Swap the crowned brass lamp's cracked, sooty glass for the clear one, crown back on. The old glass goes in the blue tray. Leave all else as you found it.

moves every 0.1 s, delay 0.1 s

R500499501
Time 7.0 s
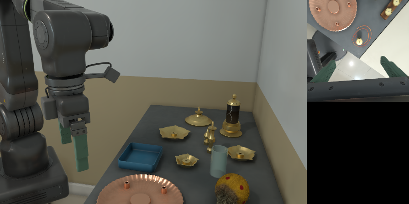C519 R461566367500600500551500414110e408477437

B502502500
B506507500
B512514500
B519522500
B525528500
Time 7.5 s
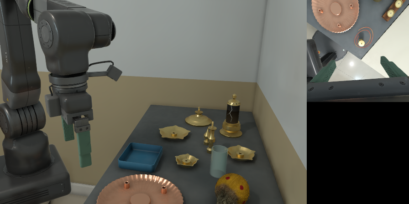C519 R462566372500600500551500414110e409477441

B530534500
R500500501 B534539500
B538543500
B541546500
B543549500
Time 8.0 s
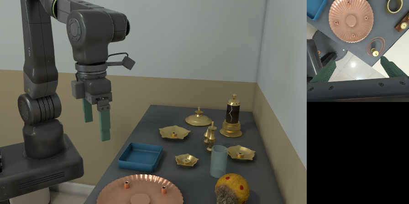C519 R467566400500600500551500414110e413477466

B545551500
B545552500
B545551500
B543549500
B541547500
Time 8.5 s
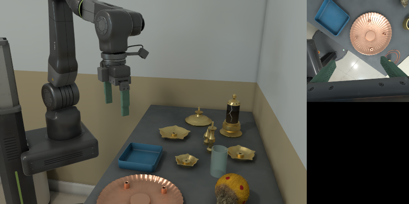C519 R474566436500600500551500414110e420477502

B538544500
B535539499
B530534499
B525529500
B520522501
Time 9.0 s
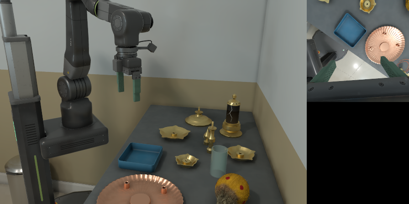C519 R479566465500600500551500414110e426477532

B514515500
B507508500
hold
hold
hold
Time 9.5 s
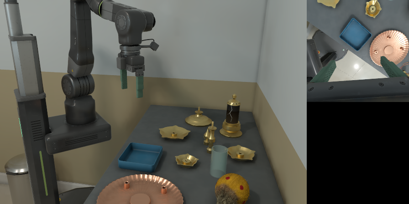C519 R481566472500600500551500414110e428477542

hold
hold
R506500505
R514502510
R525504516
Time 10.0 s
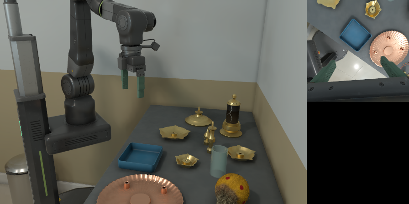C519 R482566473500600500551500414110e428477542

R533505521500500500460
R540506525500500500460
R543506527500500500460
R544506528
R544506528500500499460
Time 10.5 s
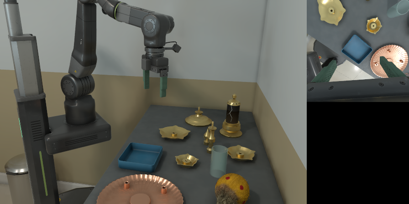C519 R503569485499600500551501414096e436479542

R544507528500500499461
R544507528
R544506527
R543506527
R543507528
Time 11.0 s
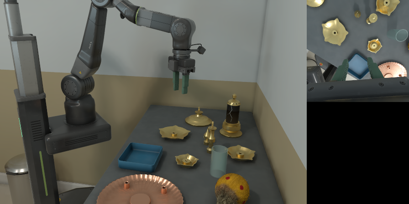C519 R528573500499600500551500414046e450483544

R544507528
R544506527
R543506527
R543506527
R543506527
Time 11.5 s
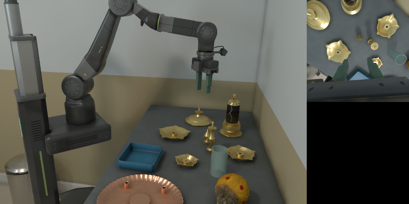C519 R552577515499600500551500414046e467492547

R543506527
R543506527
R543507527
R542506527
R538506525
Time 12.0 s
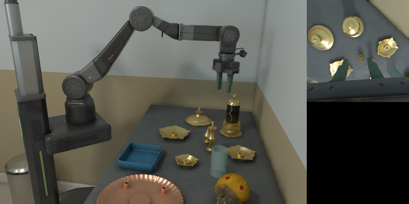C519 R577581530499600500551500414046e486507552

R533505521
R525503515
R516501511
R506500505
hold
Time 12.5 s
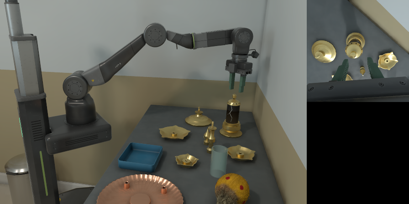C519 R592583539499600500551500414046e500524557

hold
hold
R499499501
hold
R498501503
R498504508
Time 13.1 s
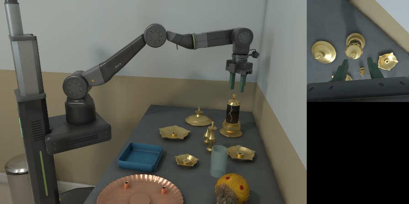C519 R592584539500600500551500414046e500524557

R498510511
R498517509
R498519504
R498515501
R498510501500500500460
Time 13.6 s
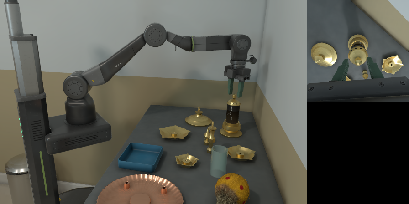C519 R591592542500600500551500414046e500524559

R499505501500500500460
R499501501500500499460
R498499500500500499469
hold
hold
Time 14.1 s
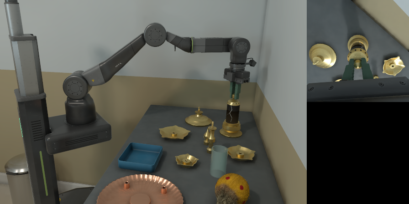C519 R591594543500600500551500414017e500524559

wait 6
R498497501
R497497501
hold
R498499500
hold
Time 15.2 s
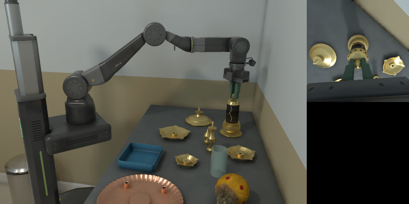C519 R591594543501600500551500414017e500523559

R499498500
R499492500
R498486501
R498480506
R499477514
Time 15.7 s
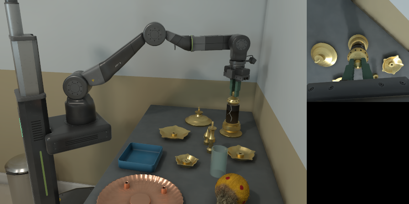C519 R591590543500600500551500414017e499523559

R500481527
R501490540
R500505547
R500518547
R500531542
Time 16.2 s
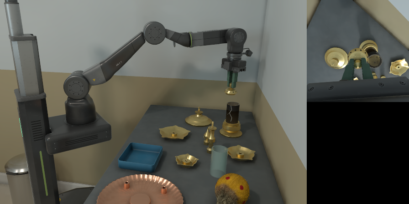C519 R592586562500600500551500414017e499522567

R500540537
R500545530
R500547525
R499546519
R499542515
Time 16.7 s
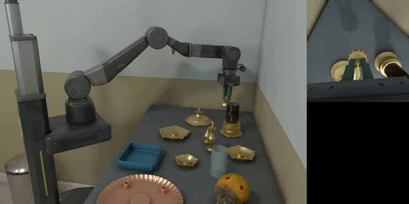C519 R592610579500600500551500414017e501529577

R499532509
R499521506
R499509503
hold
hold
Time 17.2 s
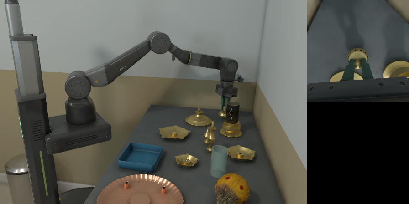C519 R593623583500600500551500414017e504535580

R499505500
R499511500
R499512500
R499508501
R498505501
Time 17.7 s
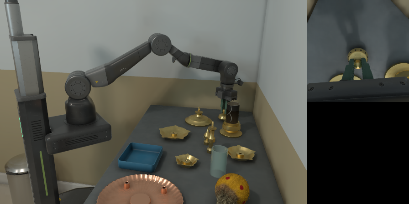C519 R593628583500600500551500414017e505537580

R498502500500500500530
hold
R499498500
hold
hold
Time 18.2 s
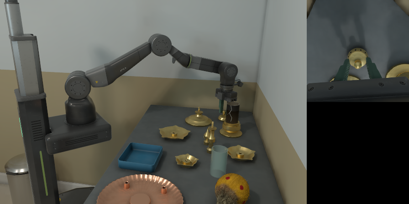C519 R593629583500600500551500414047e505538580

hold
R499491500500500500534
R499481500
R499468497
R498459492
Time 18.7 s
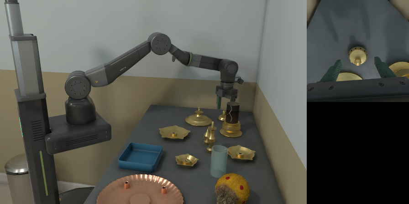C519 R593624583500600500551500414081e505536580

R498454483
R498454474
R498457466
R497462461
R497470456
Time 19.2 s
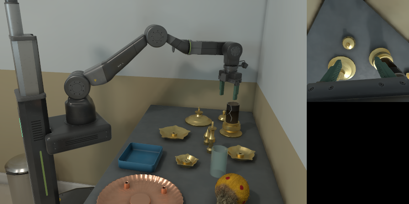C519 R592600569500600500551500414081e501526573

R497478453
R497491454
R497501459
R497507470
R498508482
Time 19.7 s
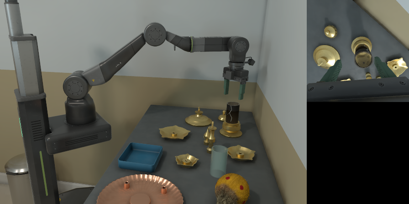C519 R591594546500600500551500414081e500523561

R498505493
hold
R499499500
R499499500
hold
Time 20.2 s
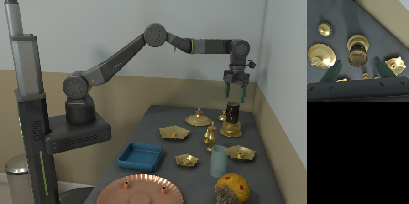C519 R591596542500600500551500414081e500524559

hold
R498505501
R497513501
R498521501
R498525501
R499521500
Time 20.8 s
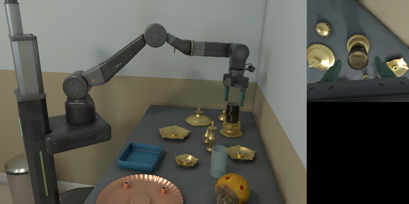C519 R590602542500600500551500414081e501525559

R499514500500500500469
R498507500
R498503501
R499500500
hold
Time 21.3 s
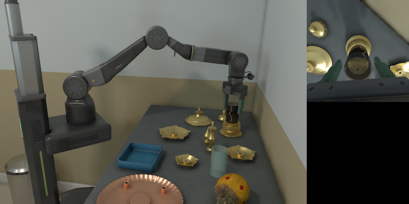C519 R590609542500600500551500414069e502527559

hold
hold
R498499501500500500492
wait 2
R498494501
R498487501
R498476501
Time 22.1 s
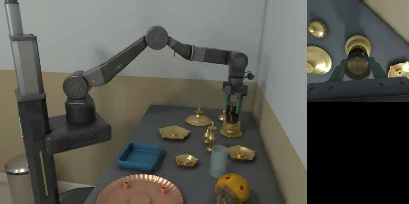C519 R591609542500600500551500414056e502527559

R497469500
R491471497
R482477493
R469482488
R458485484
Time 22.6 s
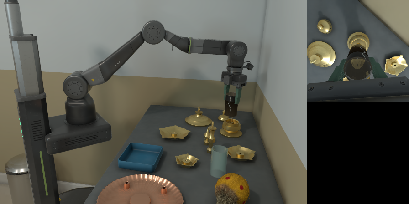C519 R587596541500600500551500414056e497519558

R452490481
R450494481
R450497481
R450499480
R451501479
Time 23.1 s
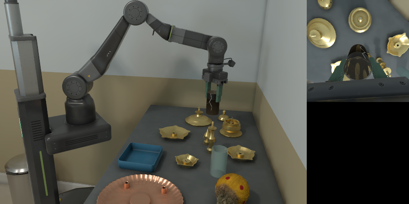C519 R562592531500600500551500414056e478499554

R451501478
R451502478
R451503479
R452504478
R452505477
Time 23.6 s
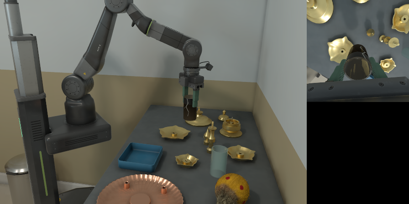C519 R535594519500600500551500414056e461488549

R452506476
R453507476
R454508476
R455508475
R456509472
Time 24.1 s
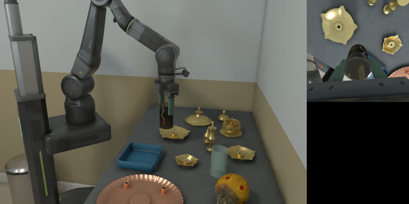C519 R510598506500600500551500414056e448482545

R458511470
R463513469
R470513469
R482512472
R494510478
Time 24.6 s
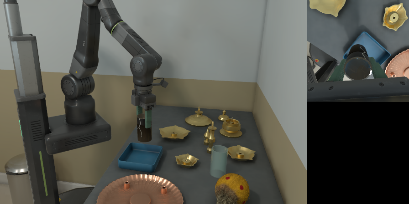C519 R489605489500600500551500414056e443482537

R500509488
R501508496
R500504500
hold
hold
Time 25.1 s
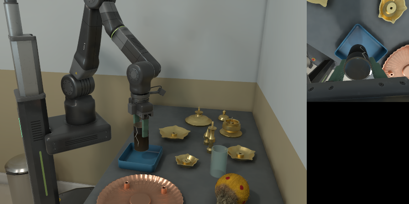C519 R487610483500600500551500414056e446484532

hold
hold
R500500501
R501500501
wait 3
R499506501
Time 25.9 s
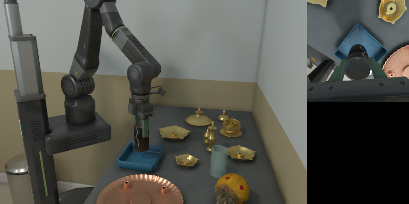C519 R488610483500600500551500414056e447484532

R499513501
R499518500
R500519500
R500516501
R500511501
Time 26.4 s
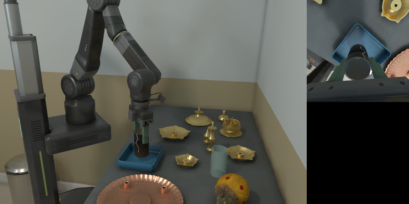C519 R488617483500600500551500414056e451487529

R499506501
R499502501500500500524
hold
hold
hold
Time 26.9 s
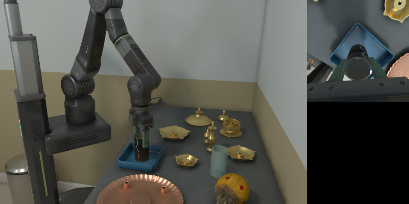C519 R488621483500600500551500414056e453488527

hold
hold
hold
hold
R499491501
R499483501
